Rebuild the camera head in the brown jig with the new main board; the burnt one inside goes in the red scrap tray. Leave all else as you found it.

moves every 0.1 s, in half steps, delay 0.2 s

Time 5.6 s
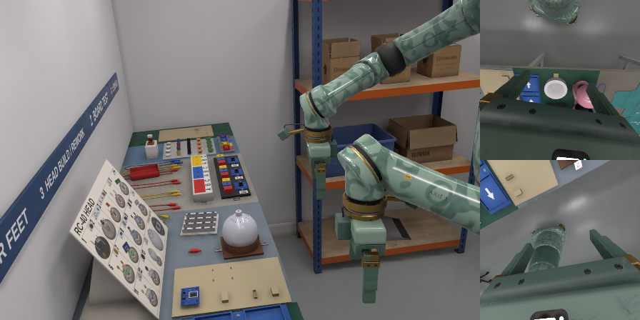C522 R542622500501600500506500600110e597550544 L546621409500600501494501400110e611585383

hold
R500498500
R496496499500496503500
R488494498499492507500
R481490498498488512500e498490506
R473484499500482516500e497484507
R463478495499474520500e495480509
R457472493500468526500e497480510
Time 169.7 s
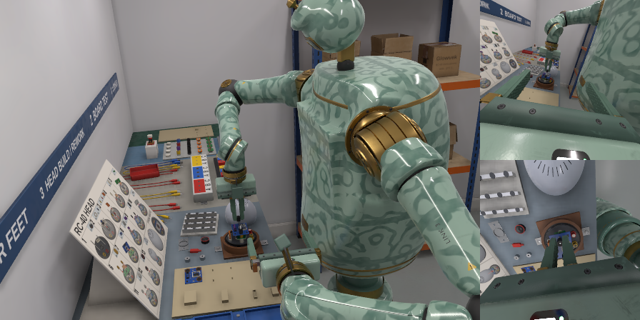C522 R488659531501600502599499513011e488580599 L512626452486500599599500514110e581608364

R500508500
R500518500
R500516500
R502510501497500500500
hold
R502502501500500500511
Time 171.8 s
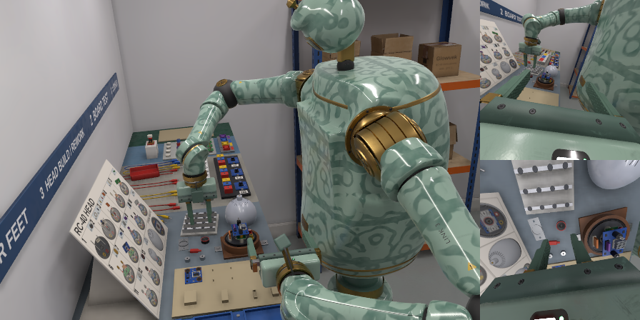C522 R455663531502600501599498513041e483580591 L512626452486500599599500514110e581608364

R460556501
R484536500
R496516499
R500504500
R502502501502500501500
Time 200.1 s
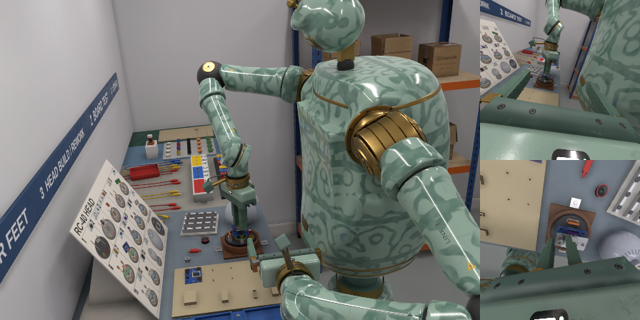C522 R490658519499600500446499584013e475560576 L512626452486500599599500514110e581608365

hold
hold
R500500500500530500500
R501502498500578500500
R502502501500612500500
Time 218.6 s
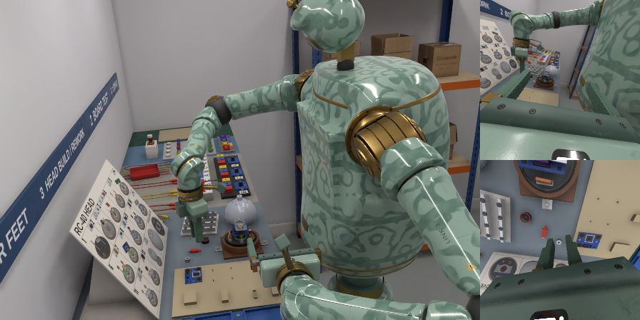C522 R456665510502600501562500422022e477588575 L512626452486500599599500514110e581608364

R484546497500474500500
R496522499499490502500
hold
hold
hold
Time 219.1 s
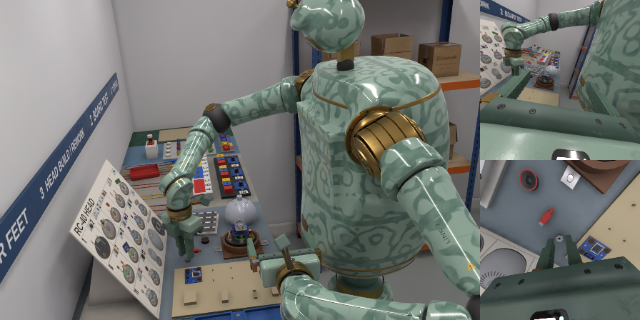C522 R451674509501600501580500440022e476591570 L512626452486500599599500514110e581608364

R502506501500502500500
R502510504
R502512504
R502512501
R501512498
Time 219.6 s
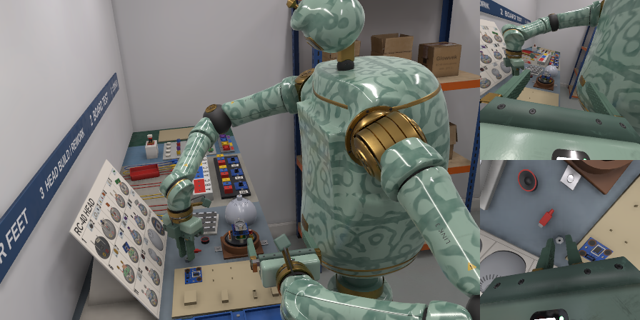C522 R451676510501600501580500440022e476592571 L512626452486500599599500514110e581608364

R500508500
R502504501
R502502501500500500488
hold
hold
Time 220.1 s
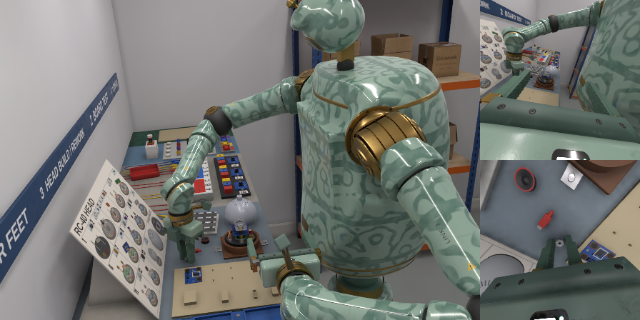C522 R451678510501600501580500440013e477594570 L512626452486500599599500514110e581608364

hold
R500498500
R500484500
R502468501500496500500
R515450507500472500500
R530442517500440500500
R541444523500414500500
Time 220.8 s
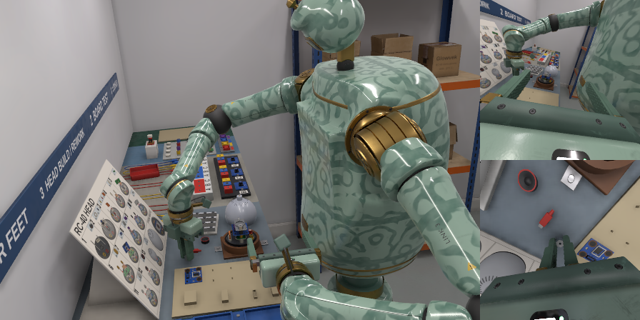C522 R451674510501600501581500442014e476590572 L512626452486500599599500514110e581608365

R548454526501400498500
R551464529501394498500
R551468529501392498500
R551472529501390498500
R551474529501390498500
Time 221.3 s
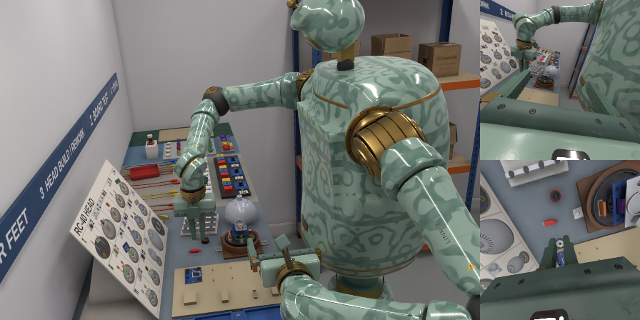C522 R462662516500600502598500519014e477577581 L512626452486500599599500514110e581608365

R551478529501392498500
R551480529501394498500
R550482527501394498500
R550484527501392498500
R550488527501392498500
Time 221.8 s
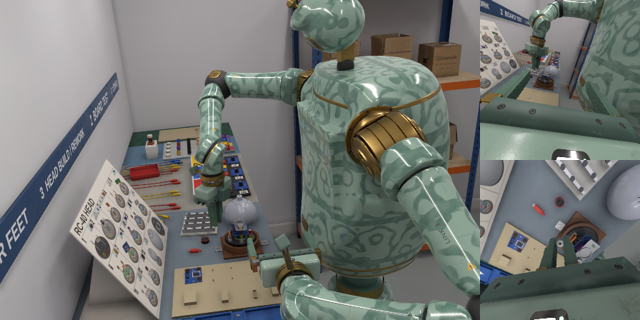C522 R475655523499600501540500592014e480566588 L512626452486500599599500514110e581608365

R550494527500396500500e515480520
R541506523500414500500e514504521
R530516517501436498500e510524519
R517514508501464498500e505524509
Re502510504
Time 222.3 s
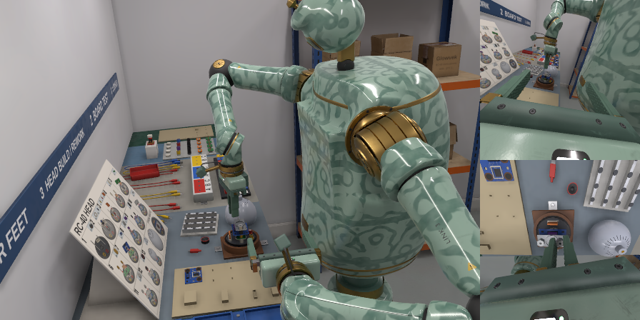C522 R487655530499600500455500589014e483564593 L512626452486500599599500514110e581608365

hold
hold
hold
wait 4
R502500501
R502500501499500502500
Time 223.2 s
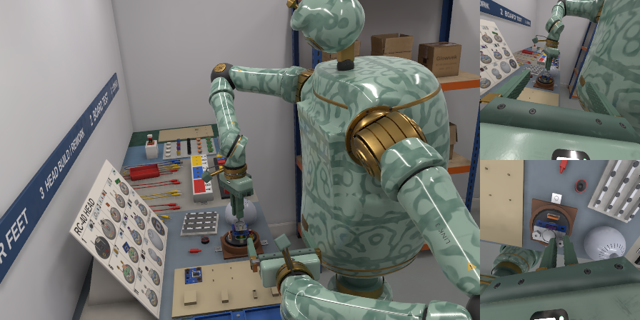C522 R488656530499600500446500584014e483565594 L512626452486500599599500514110e581608364

R502504501
R502506501
R500506500
R500504500
hold
hold
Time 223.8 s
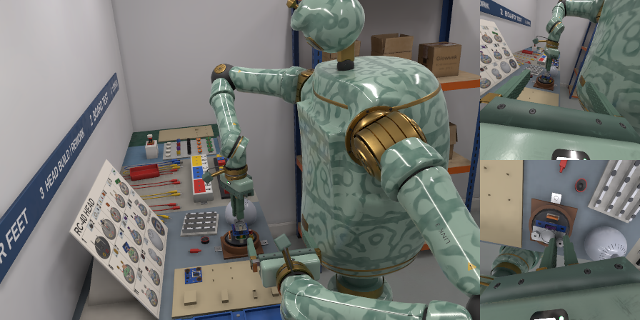C522 R488657531499600499446500584014e484566594 L512626452486500599599500514110e581608364

hold
R502502501
R502504501
R502504501
R500504500500508500500
R500504500501548498500
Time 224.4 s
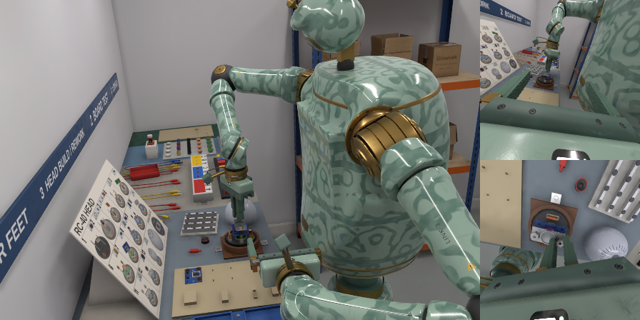C522 R488658531498600499446500584014e484566594 L512626452486500599599500514110e581608364

R500502500501592498500
R500500500500616500500
R500500500500622500500
R500500500498624499500
R500502500498624499500
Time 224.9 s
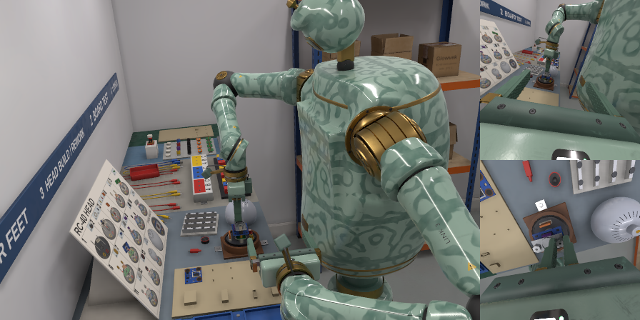C522 R488658531499600501530499596014e485573596 L512626452486500599599500514110e581608364

R502502501500622500500
R502500501500620500500
R503500500500622500500
R501502498500622500500
R501502498500622500500
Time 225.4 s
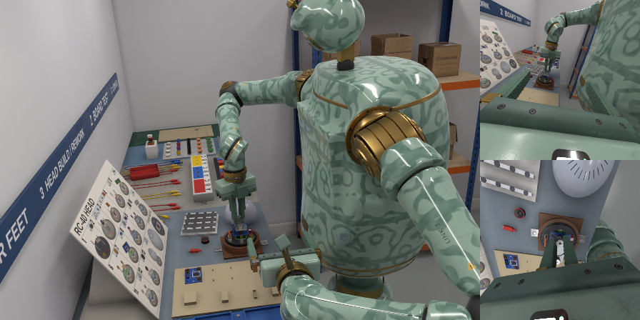C522 R488658531501600501596499528014e489583600 L512626452486500599599500514110e581608364

R500502500500622500500
R500502500500622500500
R501502498500622500500
R501502498500622500500
R501500498500622500500
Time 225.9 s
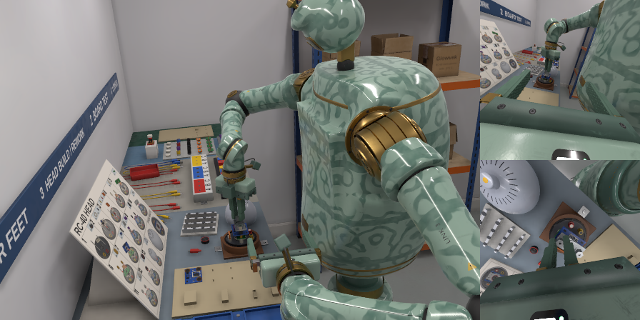C522 R488658530502600501569499428014e494591602 L512626452486500599599500514110e581608364

R500500500500622500500e516524503
R500502500500622500500
R500500500500620500500
R501500498500622500500
R501500498500622500500
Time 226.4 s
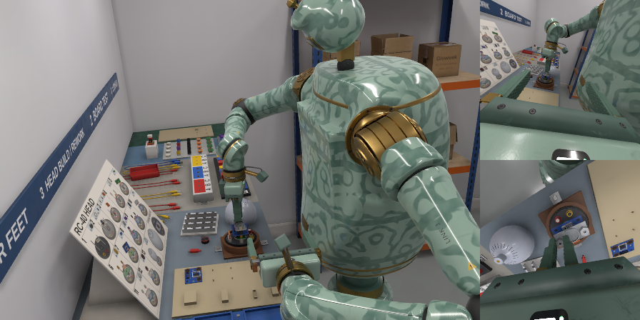C522 R488658530502600499468500405014e498598603 L512626452486500599599500514110e581608365

R501500498500622500500e514524499
R500500500500622500500e506510499
R498498499500614500500e501504498
R498498499500572500500
R500498500500528500500
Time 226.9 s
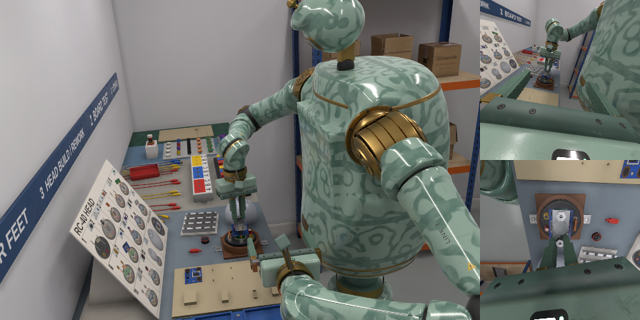C522 R488658530501600499401500483014e501603602 L512626452486500599599500514110e581608364

hold
hold
R501500498500500500510
R501500498500500500508
R500498500500492500500
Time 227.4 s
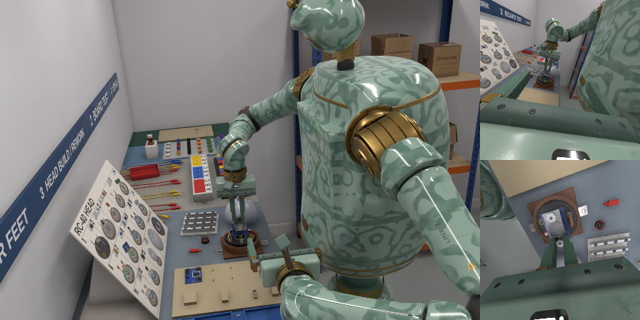C522 R488658530500600499400500496024e501604602 L512626452486500599599500514110e581608365

R500498500500452500500
R502496501500406500500
R502498501500382500500
R502498501500378500500
R502498501500380500500
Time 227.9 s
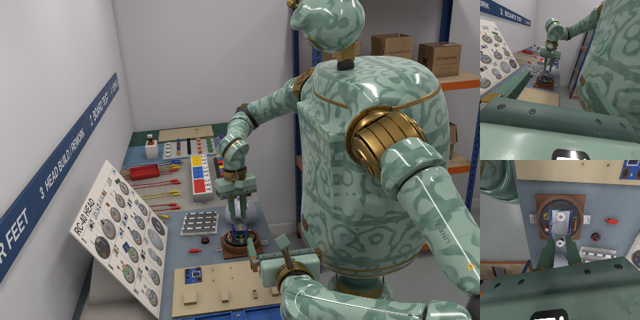C522 R488658530501600499417500444022e499600602 L512626452486500599599500514110e581608365

R500498500500378500500
R500500500500378500500
R502500501500378500500
R500500503500380500500e481464495
R499498502500380500500
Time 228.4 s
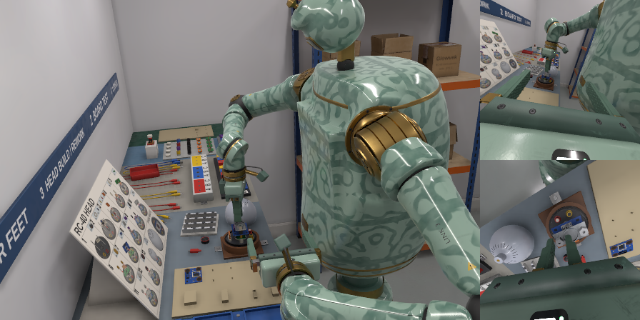C522 R489658530502600500522500403022e494592602 L512626452486500599599500514110e581608365

R500498500500378500500
R502498501500378500500
R500500500500378500500
R500500500500378500500
R500498500501380498500
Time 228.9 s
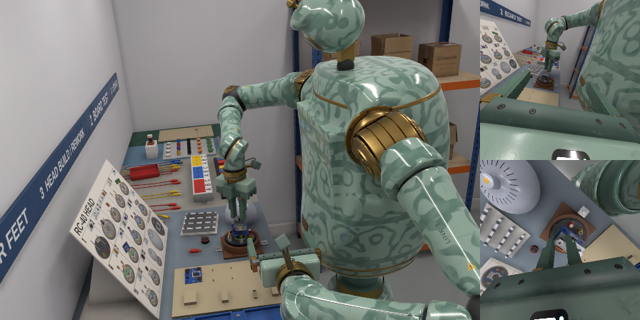C522 R488658531501600501593500464022e490583600 L512626452486500599599500514110e581608365

R500498500501380498500
R500498500500378500500
R500500500500378500500e484460487
R500500500500378500500
R500498500500378500500
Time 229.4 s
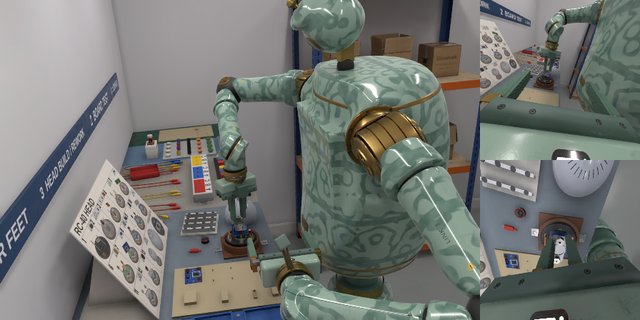C522 R488658531499600501567500574022e486575597 L512626452486500599599500514110e581608365

R500498500500378500500
R500498500500380500500
R500500500500380500500e493476487
R501500498502386501500e498498496
R500500500502426501500
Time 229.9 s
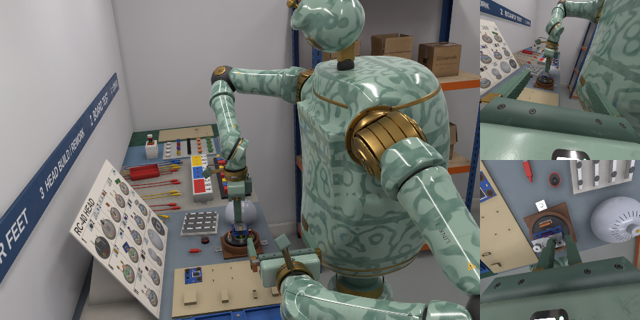C522 R488658531499600500466500594022e483566593 L512626452486500599599500514110e581608365

R500500500501472498500
R500498500
R501498498500500500500
hold
hold
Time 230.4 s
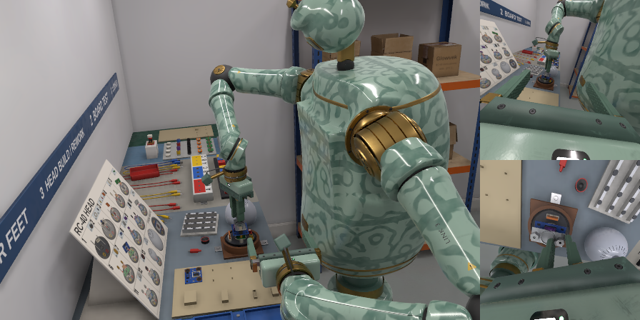C522 R488658531499600500446499584022e483566593 L512626452486500599599500514110e581608365

R502500501500500500488
hold
R500500500
hold
R500500500500508500500
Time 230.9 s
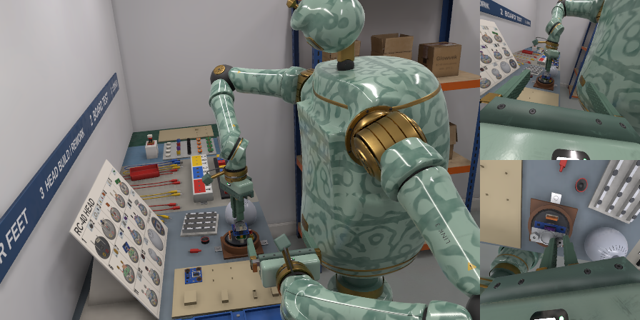C522 R488658531499600500446499584014e483566593 L512626452486500599599500514110e581608365

R499502502500548500500
R499504502500592500500
R499504502500618500500
R500504503500624500500
R502504501500624500500
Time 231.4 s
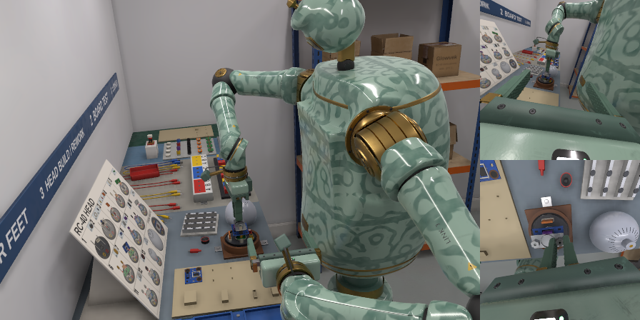C522 R488658531499600501497499600014e485571596 L512626452486500599599500514110e581608365

R502504501499624502500
R502504501499622502500
R502504501498622499500
R503504503498622499500
R503504503500624500500
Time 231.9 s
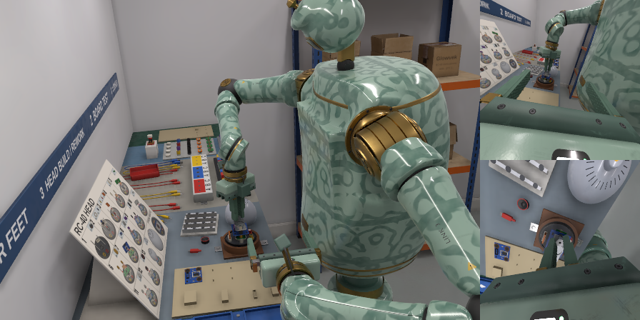C522 R488658531500600501592499539014e489580599 L512626452486500599599500514110e581608365

R502504501500624500500
R503504500500624500500
R503504500500624500500
R503504500500624500500
R501504498498622499500
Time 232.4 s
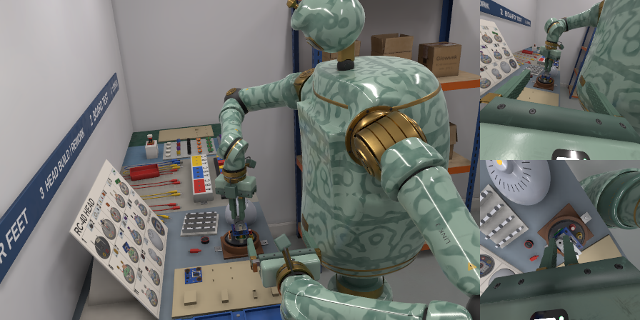C522 R488658531501600501583500445014e493589601 L512626452486500599599500514110e581608365

R501504498498622499500
R501504498500622500500
R501504498500624500500
R501504498500624500500
R498504499500622500500
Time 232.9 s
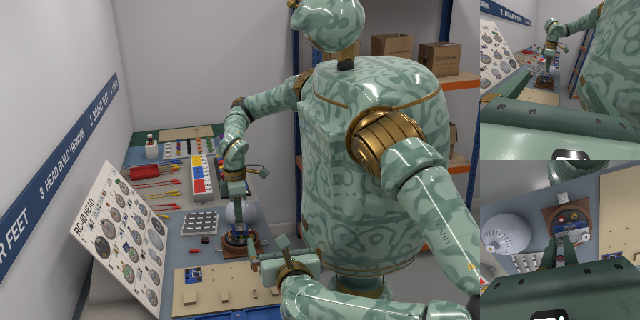C522 R489658530501600500490500401014e498597602 L512626452486500599599500514110e581608365

R498504499498622499500
R498504499498624499500e511518499
R500502500500624500500e503504500
R500502500500614500500
R500502500500574500500e504508498
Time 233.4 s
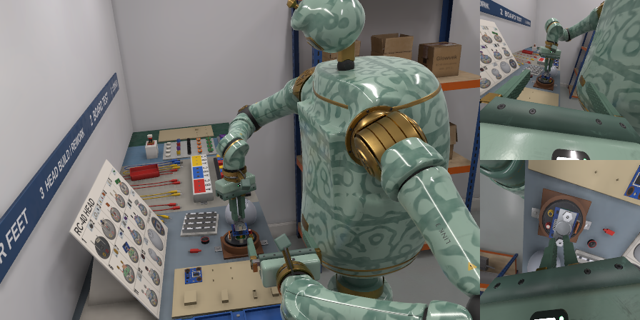C522 R488658530501600498407500463014e501603602 L512626452486500599599500514110e581608364

R500500500500530500500
hold
hold
R501500498500500500510
R501500498500500500508
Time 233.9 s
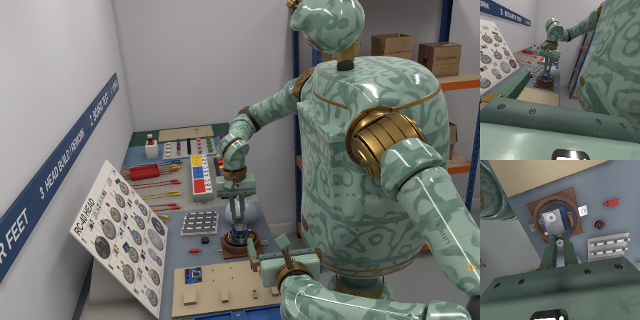C522 R488658530500600499400500495014e501604602 L512626452486500599599500514110e581608364

hold
R500500500
R500500500500492500500
R500498500500452500500
R502498501500406500500
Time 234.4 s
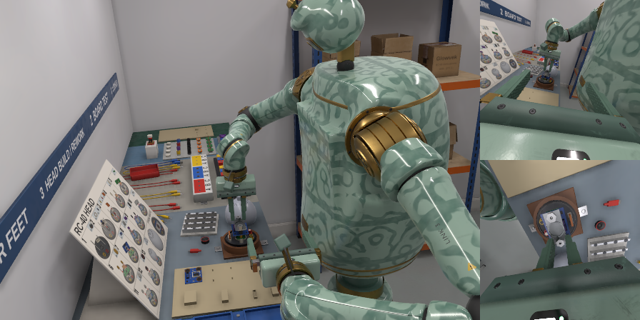C522 R488658530500600499400500494022e501604602 L512626452486500599599500514110e581608364

R500498503500384500500
R500498503500378500500
R502498501500378500500
R502498501500378500500
R500500500500378500500
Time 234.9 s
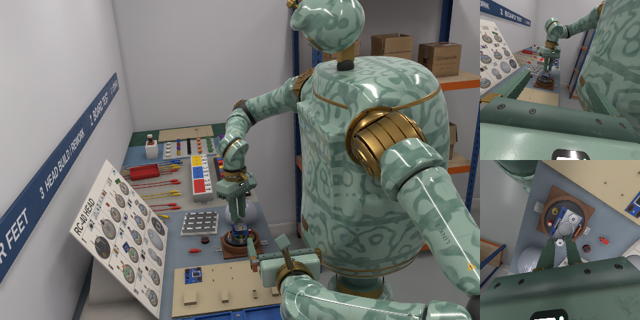C522 R488658530501600499449500414022e497597603 L512626452486500599599500514110e581608364

R500500500500378500500
R502500501500380500500
R502498501500378500500
R502498501500380500500e482464493
R499498502500378500500
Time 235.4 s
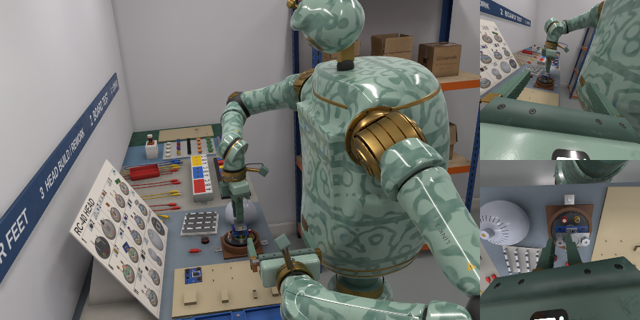C522 R489658531502600501552500415022e493589602 L512626452486500599599500514110e581608364

R499498502500378500500
R500500500500378500500
R500500500500378500500
R500500500500380500500
R500498500500380500500
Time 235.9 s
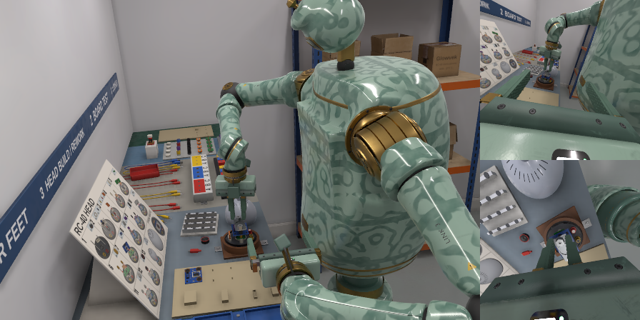C522 R488658531500600501600500507022e489581599 L512626452486500599599500514110e581608365

R500498500500378500500e483458483
R500498500501378498500
R500498500500378500500
R498500499500378500500
R501500498502378501500
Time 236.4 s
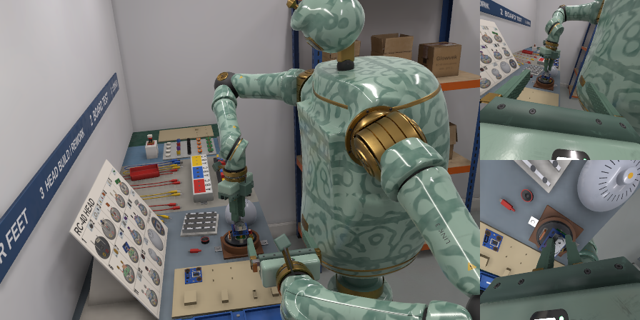C522 R488658531499600501540500592022e485571596 L512626452486500599599500514110e581608364

R501500498502378501500e490476484
R501498498500388500500e498488496
R500498500501428498500
R499500502500470500500e502502501
hold
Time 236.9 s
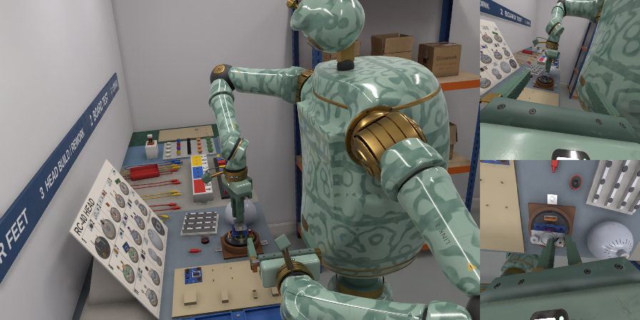C522 R488658531499600500448500585022e483565593 L512626452486500599599500514110e581608364

R502500501
R502498501500502500488
hold
hold
hold
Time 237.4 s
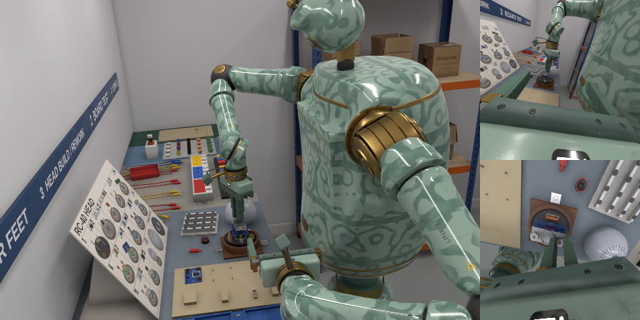C522 R488658531499600500446500584014e483566594 L512626452486500599599500514110e581608365

R500500500500508500500
R500500500500548500500
R500502500500592500500
R500502500500616500500
R500502500500622500500
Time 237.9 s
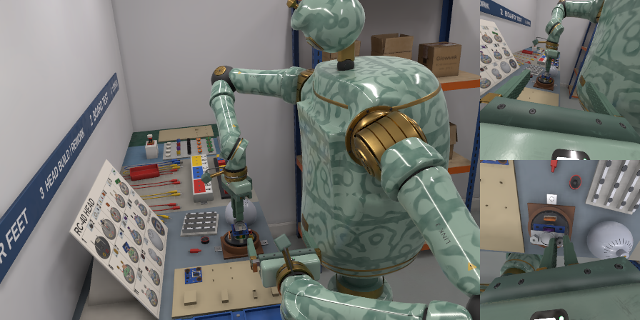C522 R488658531499600501487499599014e484569595 L512626452486500599599500514110e581608365

R502502501500624500500
R502502501500622500500
R502502501500622500500
R502502501500622500500
R502502501499622502500
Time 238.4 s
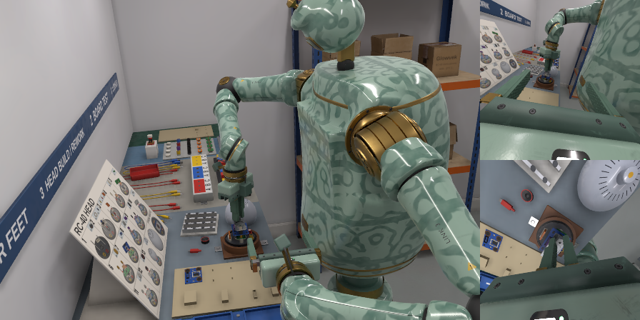C522 R488658531500600502582499557014e487579598 L512626452486500599599500514110e581608365

R502502501499622502500
R502502501500622500500
R502502501498622499500
R503502500500622500500
R503502500500622500500
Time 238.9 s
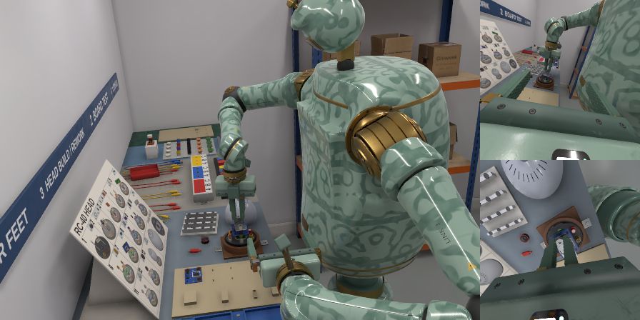C522 R488658531501600501593499464014e492587601 L512626452486500599599500514110e581608365

R501502498500622500500
R501502498500622500500
R501502498500622500500
R501502498500620500500e516526503
R501502498500622500500
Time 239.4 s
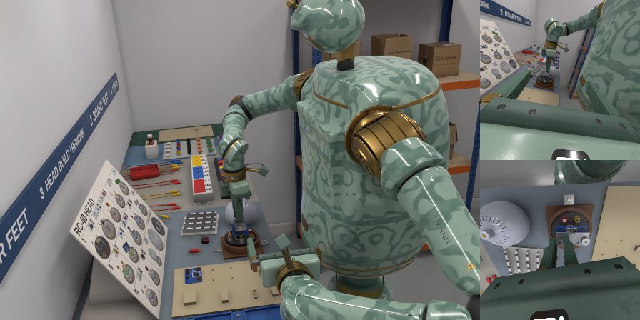C522 R488658530502600500511500401014e496596602 L512626452486500599599500514110e581608365

R501502498500622500500
R501502498500622500500
R500502497500620500500e514524499
R500500497500622500500e504510498
R500500497500614500500e501504498
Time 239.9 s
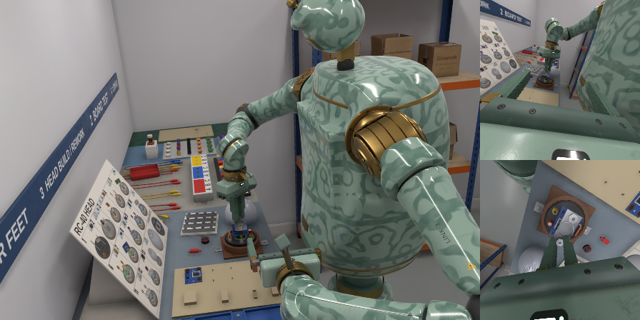C522 R488658530501600499417500445014e501602602 L512626452486500599599500514110e581608365

R501500498500572500500
R500500500500528500500
hold
hold
R501500498500500500510
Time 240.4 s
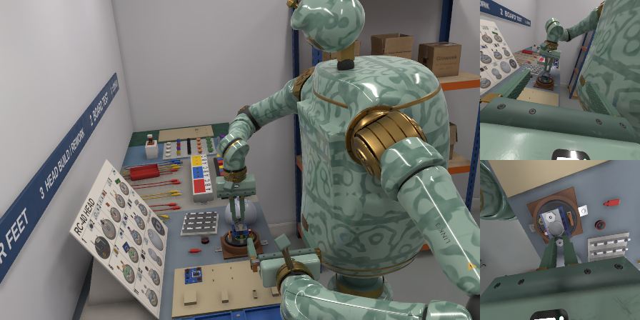C522 R488658530501600499400501496014e501603602 L512626452486500599599500514110e581608365

R501500498500500500508
hold
hold
R502498501500492500500
R502498501500450500500
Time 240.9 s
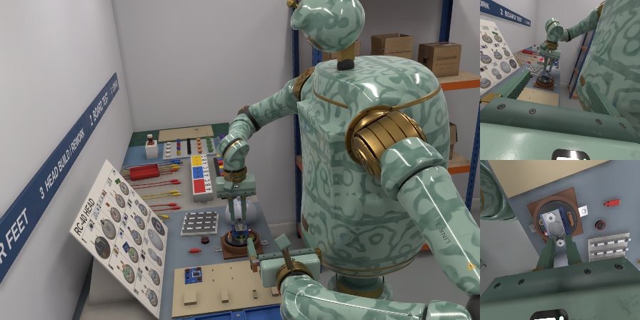C522 R488658530501600499400501496022e501603602 L512626452486500599599500514110e581608365

R500496500500406500500
R499498502500384500500
R500498503500380500500
R502500501500378500500
R502498501500378500500
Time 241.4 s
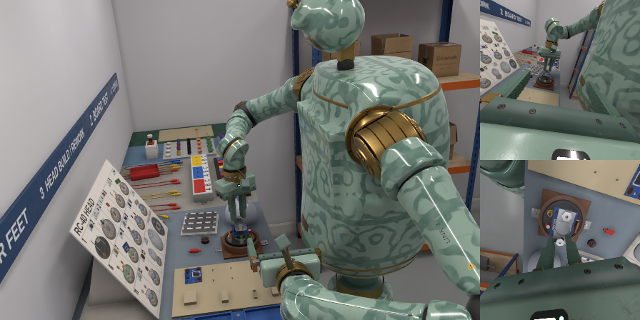C522 R488658530501600499431500428022e498598602 L512626452486500599599500514110e581608365

R500498500500378500500
R502500501500378500500
R502500501498378499500
R500498500498378499500e481464495
R500498500500380500500
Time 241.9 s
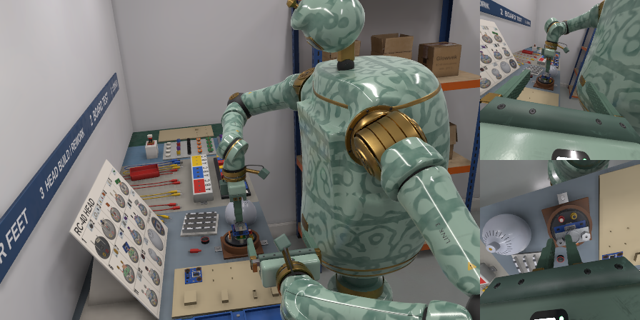C522 R489658530502600500533500405022e494590602 L512626452486500599599500514110e581608365

R500500500500378500500
R502500501500378500500
R499498502500378500500
R499498502500380500500
R500498500500380500500
